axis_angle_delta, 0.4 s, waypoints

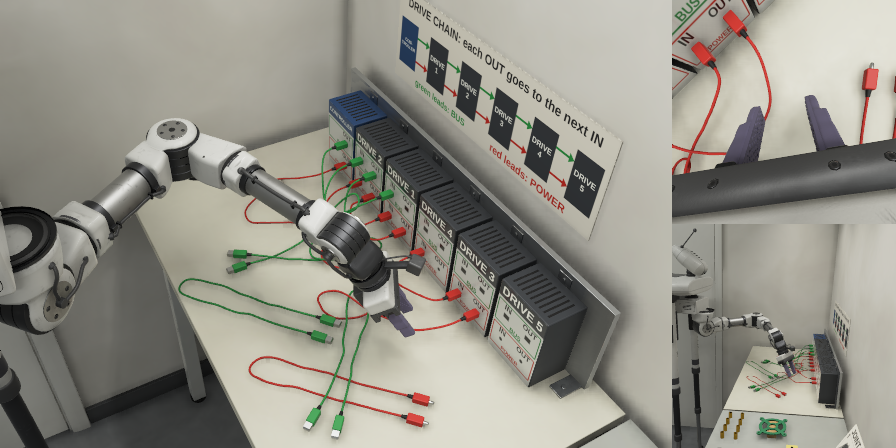R 807 -143 81, 45 -22 -86, -44 -90 0, 44. Base. Camera 337 -820 1053, 32 66 -68, 90 -43 1

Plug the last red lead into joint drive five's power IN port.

position: -5.2 -9.7 -2.8; rotation: -0.03 0.01 -1.00 17.6
